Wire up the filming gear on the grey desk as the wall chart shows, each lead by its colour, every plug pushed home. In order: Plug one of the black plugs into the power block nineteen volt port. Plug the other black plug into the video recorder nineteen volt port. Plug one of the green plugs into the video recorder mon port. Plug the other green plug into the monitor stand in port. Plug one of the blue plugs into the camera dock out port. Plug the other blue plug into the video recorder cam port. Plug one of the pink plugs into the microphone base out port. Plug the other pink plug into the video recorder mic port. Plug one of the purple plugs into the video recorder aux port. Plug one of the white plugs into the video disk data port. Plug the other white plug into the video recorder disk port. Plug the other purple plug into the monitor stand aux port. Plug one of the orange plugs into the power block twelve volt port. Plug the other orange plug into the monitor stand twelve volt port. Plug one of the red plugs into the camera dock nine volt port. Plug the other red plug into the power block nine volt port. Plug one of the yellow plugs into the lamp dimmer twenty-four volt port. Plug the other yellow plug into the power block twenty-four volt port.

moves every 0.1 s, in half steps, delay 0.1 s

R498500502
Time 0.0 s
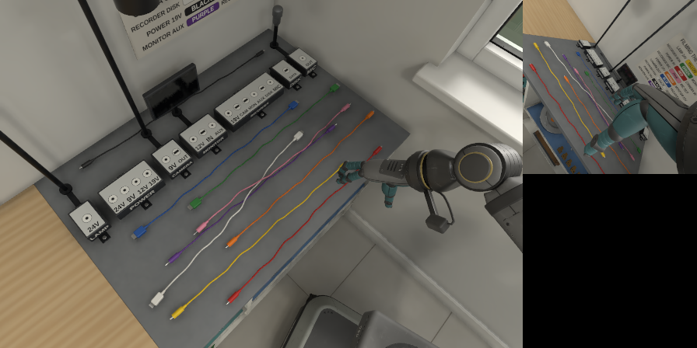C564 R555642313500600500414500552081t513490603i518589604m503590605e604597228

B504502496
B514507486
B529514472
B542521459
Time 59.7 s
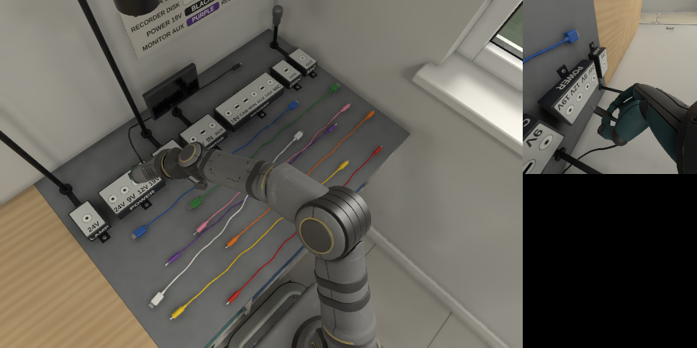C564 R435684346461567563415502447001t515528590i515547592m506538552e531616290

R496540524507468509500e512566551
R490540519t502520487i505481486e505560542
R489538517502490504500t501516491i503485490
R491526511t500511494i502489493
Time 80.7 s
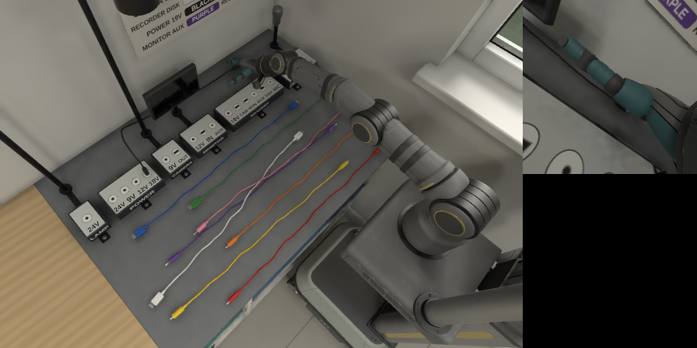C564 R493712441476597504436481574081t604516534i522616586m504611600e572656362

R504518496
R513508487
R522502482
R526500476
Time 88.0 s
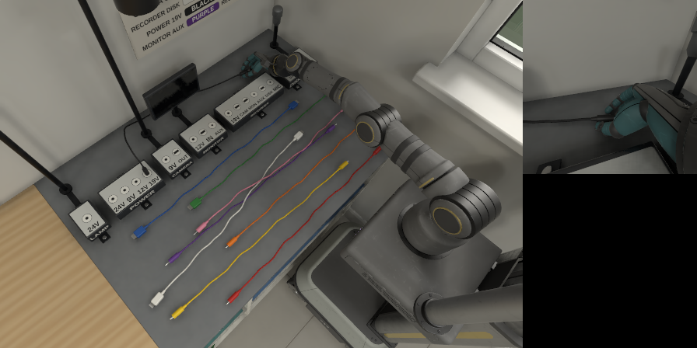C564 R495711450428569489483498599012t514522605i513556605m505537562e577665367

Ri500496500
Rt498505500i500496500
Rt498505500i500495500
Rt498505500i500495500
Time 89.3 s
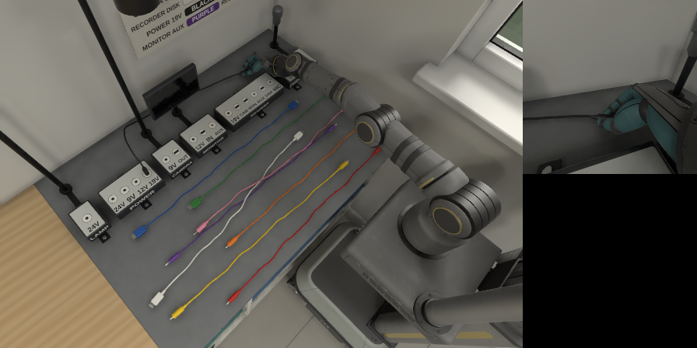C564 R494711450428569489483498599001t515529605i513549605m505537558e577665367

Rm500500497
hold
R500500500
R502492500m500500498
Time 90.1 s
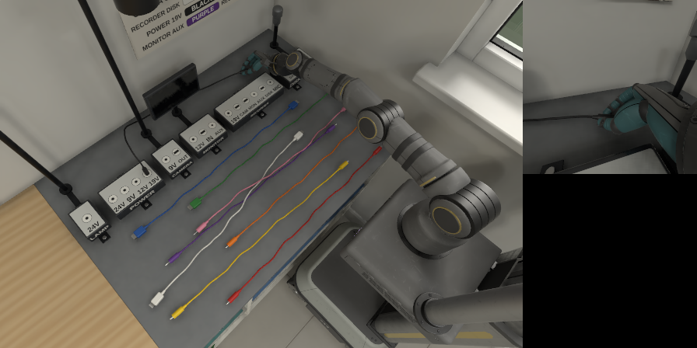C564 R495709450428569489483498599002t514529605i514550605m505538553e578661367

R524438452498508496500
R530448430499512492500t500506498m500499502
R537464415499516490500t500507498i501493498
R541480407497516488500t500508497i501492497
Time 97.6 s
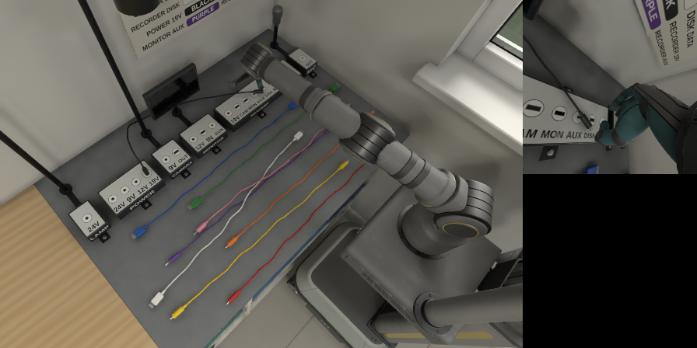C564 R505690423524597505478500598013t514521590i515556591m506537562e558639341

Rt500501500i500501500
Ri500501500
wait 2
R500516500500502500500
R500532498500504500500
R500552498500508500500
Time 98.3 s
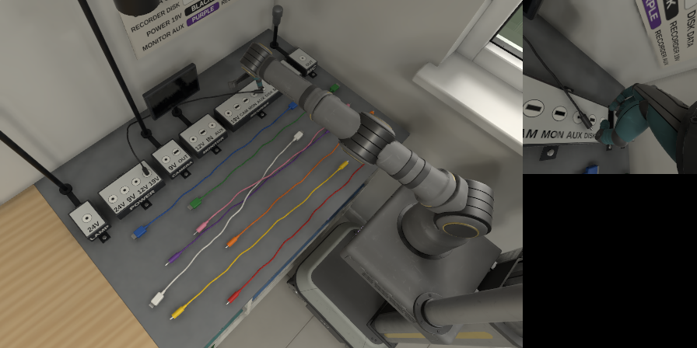C564 R505691423524597505479500598012t514522590i515556591m506537562e558639341

R500564498500510502500
R500562500
R500556500
R500542500
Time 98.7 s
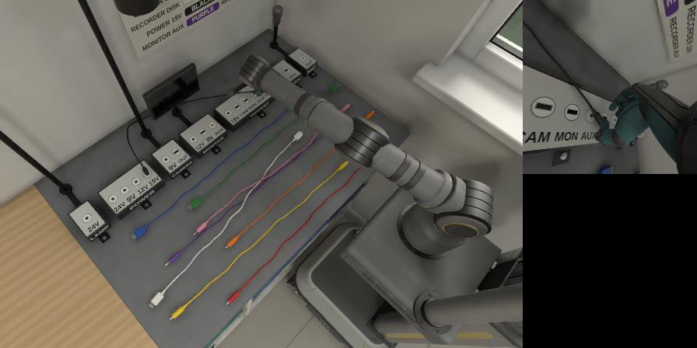C564 R505700423524597504483500599012t514522590i515556591m506537562e557643341

R502530500
R502518500
R502510502
hold
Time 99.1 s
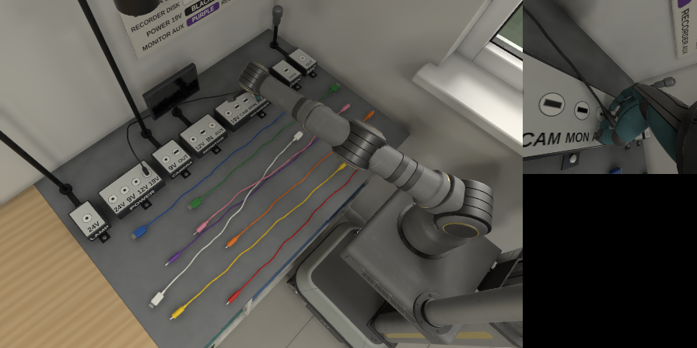C564 R505705423523597504483500599012t514522590i515556591m506537562e556646341

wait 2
Rt500502500i500498500
Rt500505500i500495500
hold
Ri500495500
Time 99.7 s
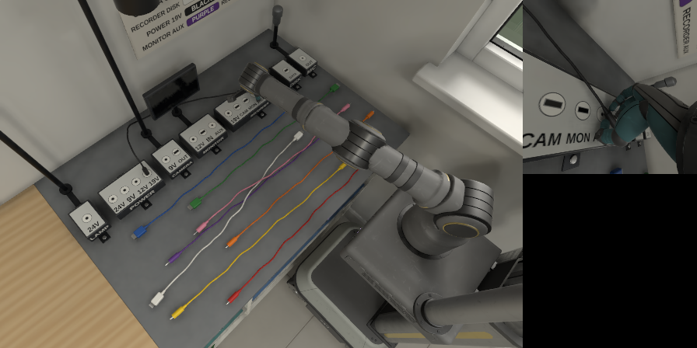C564 R505705423523597504483500599010t514523590i515555591m506537562e556646341

Rt500502500i500495500
Ri500495500
Rt500502500i500495500
Rt500499499i500499499
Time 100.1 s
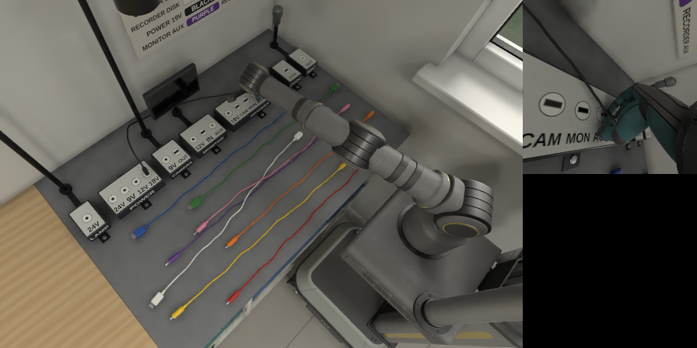C564 R505705423523597504483500599004t514527590i515549592m506537562e556646341

Rt501502498i501498498m500500498
Rm500500497
Rt501504499i501496499
R500494500m500500497
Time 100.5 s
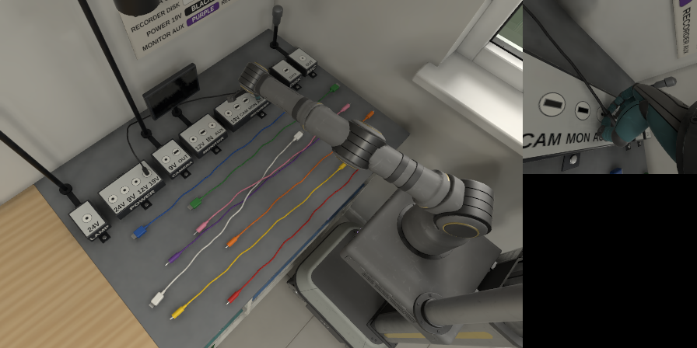C564 R505705423523597504483500599003t515527590i516548591m506537561e556646341

R500486500m500500497
R500472500t500504499i500496498
R502456500m500500497
R502432500
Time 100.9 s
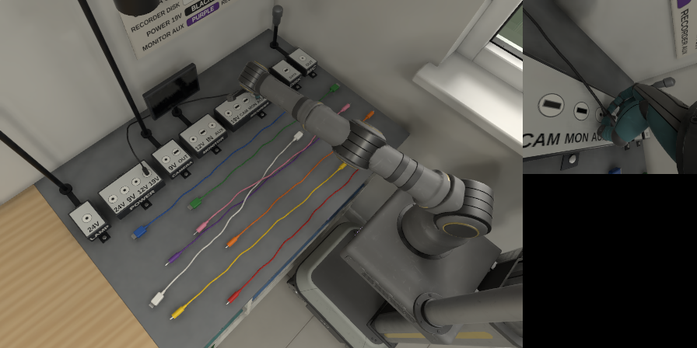C564 R505704423523597504483500599003t515527590i516548592m506537557e556646341

R502412500
R502404500
R502412500
R502434500
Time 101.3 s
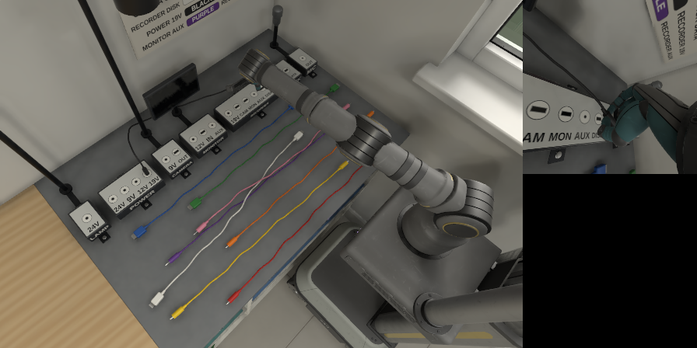C564 R505693423523597504483500599003t515527590i515547592m506537555e558641341

R500456500
hold
R502490502
hold
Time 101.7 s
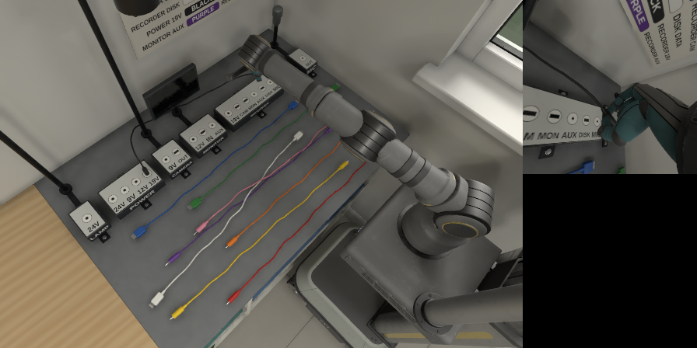C564 R505684423523597504483500599003t515527590i515547592m506537555e559640342

hold
hold
R494500494500498504500t500507497i501494497
R491500485497496510500t502514493i503488492
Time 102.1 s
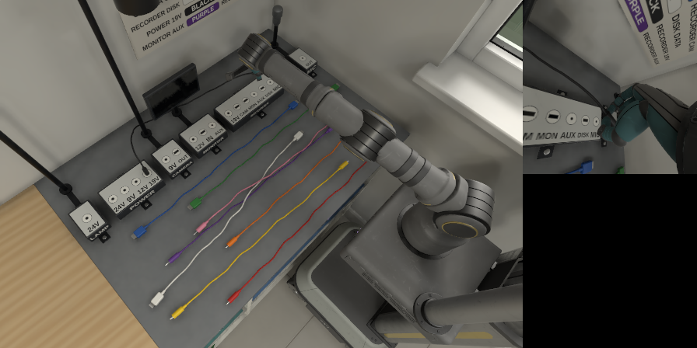C564 R505684423523597504483500599003t515527590i515547592m506537555e559640343

R486498479496494520500t503521487i505481486
R486498477496494530500t503523486i505479484m500501499
R486498475493492540500m500501498
R486500475492492548500t503522486
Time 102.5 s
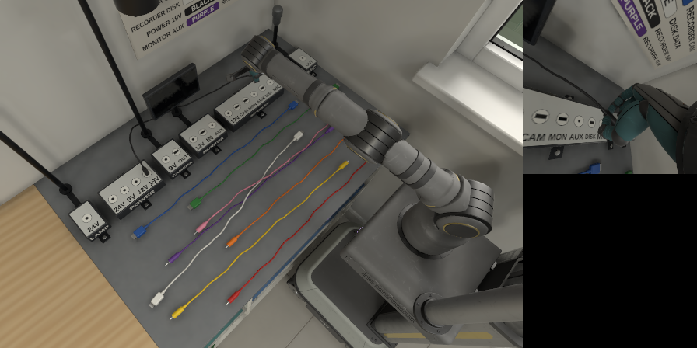C564 R503684420513599503481499598001t515529590i515547592m506537555e559635339

R488500475490494553500i505479483
R488500477490496555500
R492500479490500555500
R493500483488504553500
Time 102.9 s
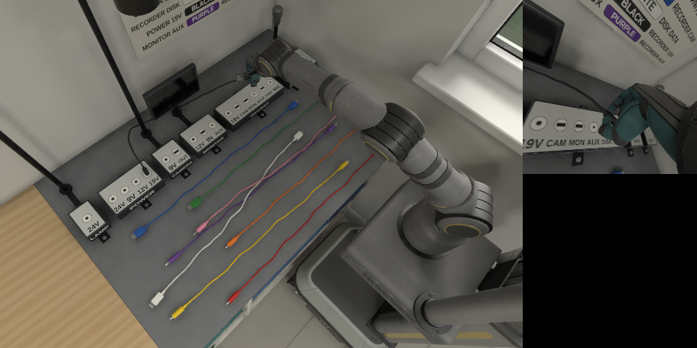C564 R499684416487599499478498597001t514529590i516547592m506538553e564624334

R493500483488508553500
R493502485488510553500
R493502485488514553500
R495502486490518551500
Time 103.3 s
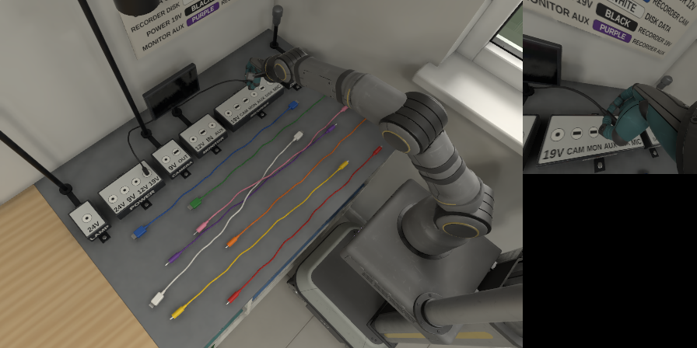C564 R497684414460591494482498598001t514529590i516547592m506538553e570617334

R495502484490522549500
R493504483490526547500
R493504483492530546500
R491506483492534546500
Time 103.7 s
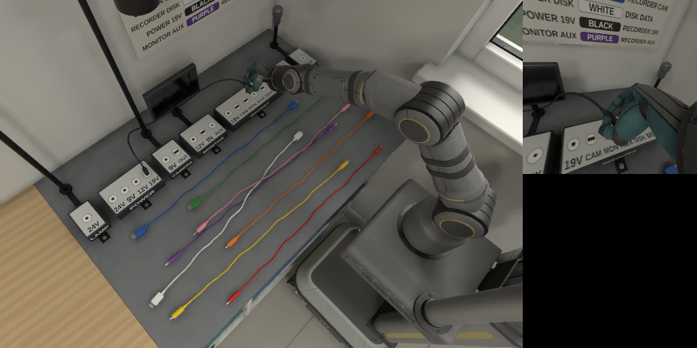C564 R495684411437578496493499600001t514529590i516547592m506538553e576613337

R491506481497536542500e508496505
R491506481499538540500e496502500
R491506481501540538500
R491506481503542536500
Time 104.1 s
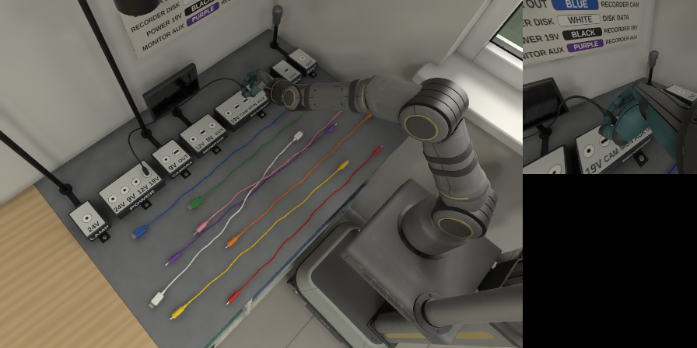C564 R493685409422562508512501599000t514529590i516547592m506538553e577612338

R490508479505544535500
R486506479509544533500
R486508479512546531500
R484510479514546529500
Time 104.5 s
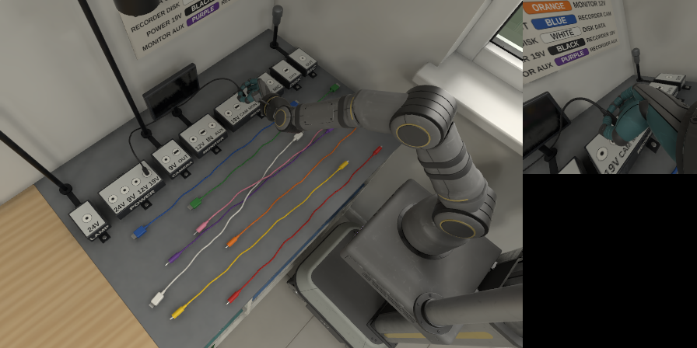C564 R491685406416546528533503594000t514529590i516547592m506538553e573614336

R484512477516546527500
R482512475518546525500
R478514474520546524500
R476518472520544522500
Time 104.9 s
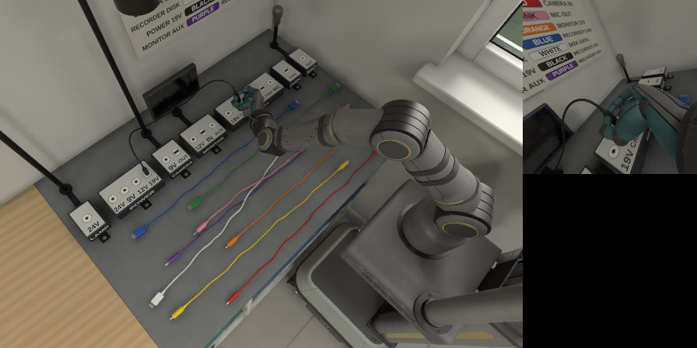C564 R489686404420531551554501584000t514529590i516547592m506538553e566620333

R474526474517538517500
R474534476513530513500
R479536484509518507500
R483536491506510504500
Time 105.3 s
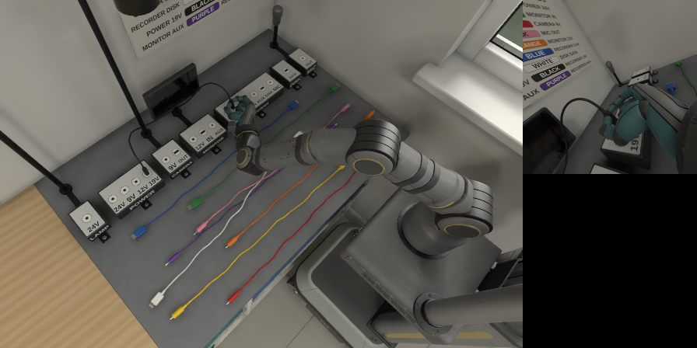C564 R485690400429519568569500572000t513530590i516547592m506538553e557632331

R490526497
hold
hold
hold
